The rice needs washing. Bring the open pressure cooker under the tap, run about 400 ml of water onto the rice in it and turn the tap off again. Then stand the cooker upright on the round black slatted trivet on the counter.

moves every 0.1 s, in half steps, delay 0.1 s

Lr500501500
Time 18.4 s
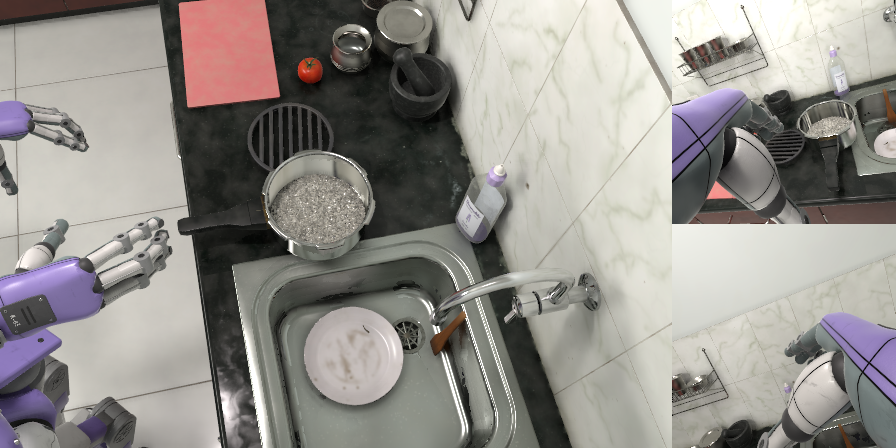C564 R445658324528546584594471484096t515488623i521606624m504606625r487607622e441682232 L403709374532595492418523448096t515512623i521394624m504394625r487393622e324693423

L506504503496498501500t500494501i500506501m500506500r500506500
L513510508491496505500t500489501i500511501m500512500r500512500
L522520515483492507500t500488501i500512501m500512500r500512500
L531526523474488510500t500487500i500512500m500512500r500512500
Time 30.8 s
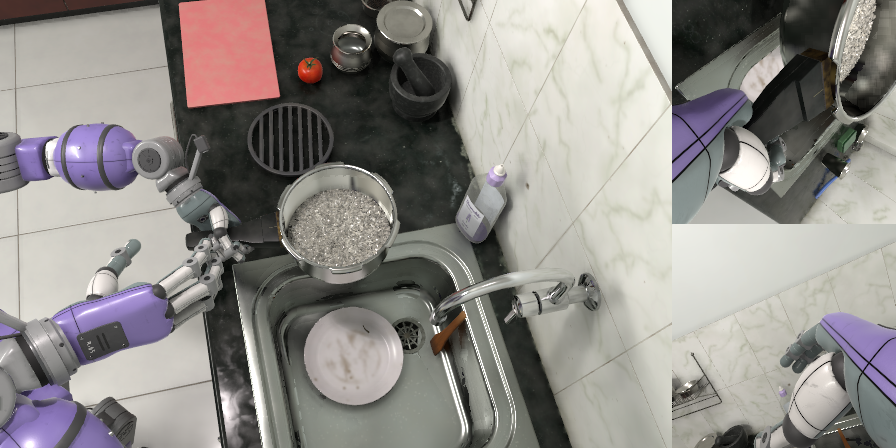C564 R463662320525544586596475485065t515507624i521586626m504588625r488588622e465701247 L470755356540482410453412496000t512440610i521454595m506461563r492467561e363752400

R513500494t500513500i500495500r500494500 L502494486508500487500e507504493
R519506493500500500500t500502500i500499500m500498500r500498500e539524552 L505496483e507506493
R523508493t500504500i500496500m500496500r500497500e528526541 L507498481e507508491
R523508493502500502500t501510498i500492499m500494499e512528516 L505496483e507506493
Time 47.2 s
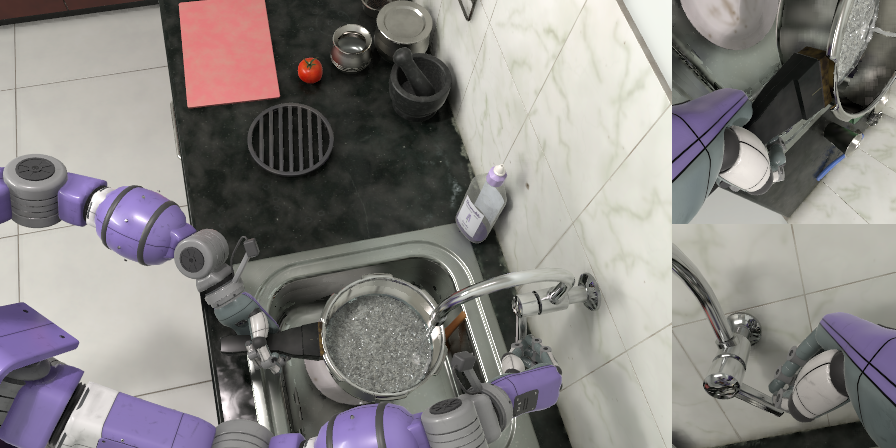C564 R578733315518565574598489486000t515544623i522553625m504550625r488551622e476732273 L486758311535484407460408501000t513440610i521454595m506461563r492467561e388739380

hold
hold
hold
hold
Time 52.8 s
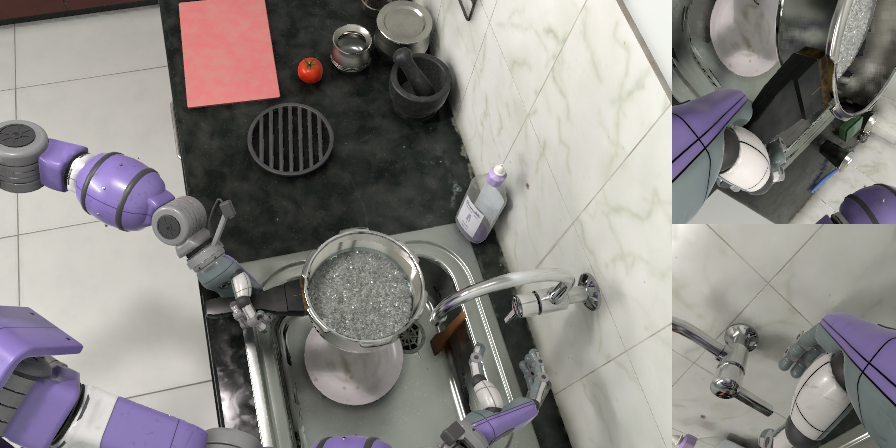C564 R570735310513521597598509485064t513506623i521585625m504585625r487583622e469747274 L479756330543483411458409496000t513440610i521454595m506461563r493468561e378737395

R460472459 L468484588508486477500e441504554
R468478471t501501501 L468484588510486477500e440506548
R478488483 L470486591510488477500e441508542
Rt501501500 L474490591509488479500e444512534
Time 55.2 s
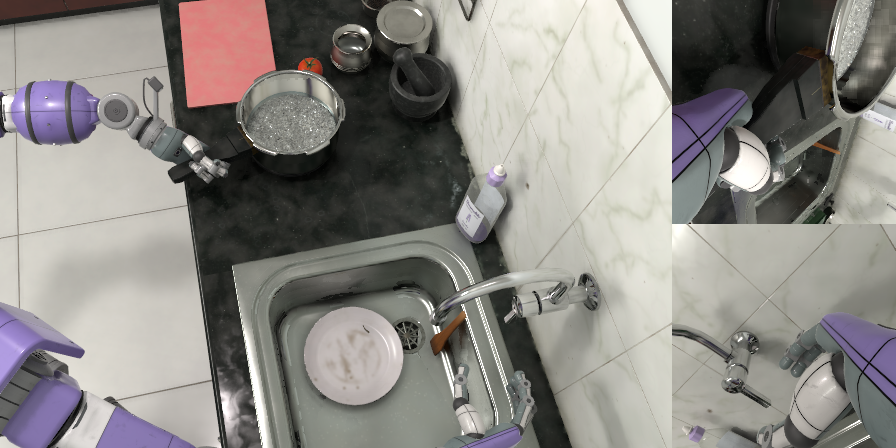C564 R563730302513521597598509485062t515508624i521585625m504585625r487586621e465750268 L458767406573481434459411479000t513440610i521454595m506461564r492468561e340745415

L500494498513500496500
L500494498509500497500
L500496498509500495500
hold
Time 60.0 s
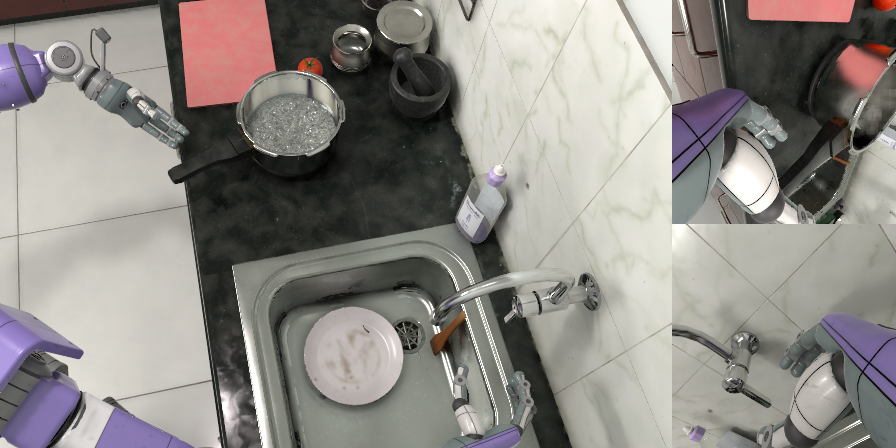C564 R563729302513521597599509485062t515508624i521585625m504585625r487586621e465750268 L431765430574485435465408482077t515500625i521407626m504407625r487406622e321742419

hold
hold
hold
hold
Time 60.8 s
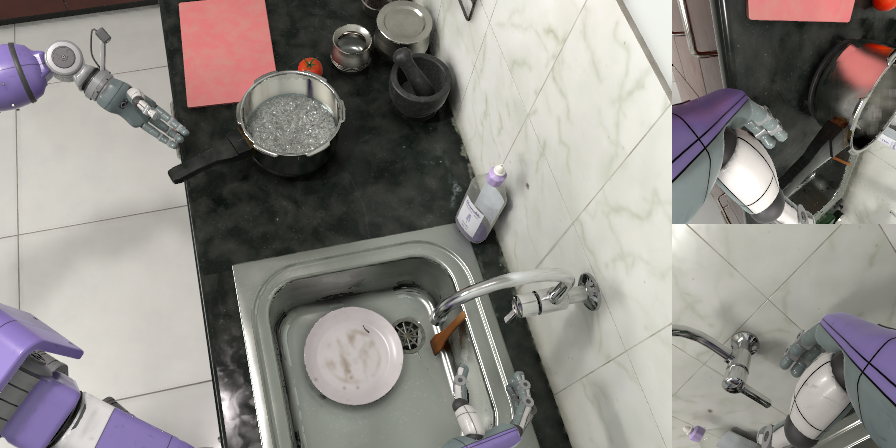C564 R563729302513521597598509485062t515508624i521585625m504585625r487586621e465750268 L431765430574485435465408482077t515500625i521407626m504407625r487406622e321742419

hold
hold
hold
hold
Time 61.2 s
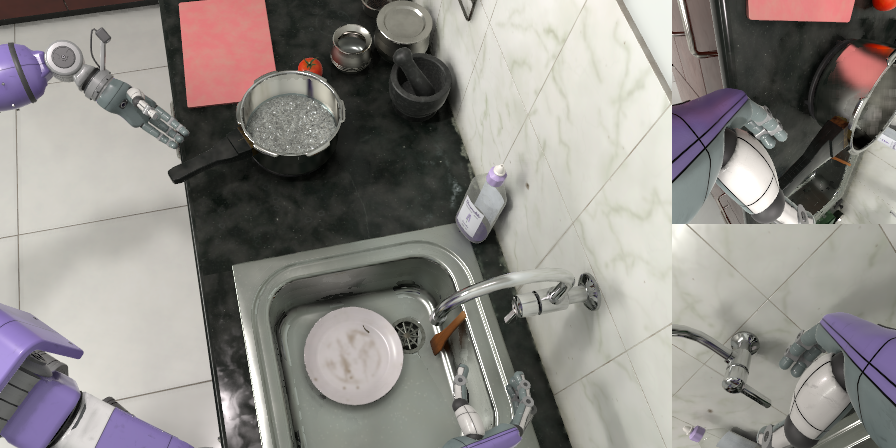C564 R563729302513521597598509485062t515508624i521585625m504585625r487586621e465750268 L431765430574485435465408482077t515500625i521407626m504407625r487406622e321742419

done
